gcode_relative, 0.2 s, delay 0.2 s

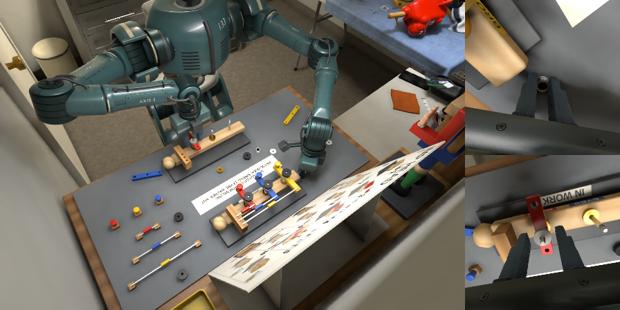R 301 -171 961, 0 0 -100, 1 100 0, 34. L 562 80 884, 0 0 -100, -63 77 0, 15. Base. Camera 857 -430 1699, -48 36 -80, 58 82 2

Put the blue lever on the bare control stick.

T1 G91 G1 X-0.4 Y-0.9 Z18.5
T2 G91 G1 X0.0 Y0.0 Z19.3 A0.0 B0.0 C0.0 S0.0
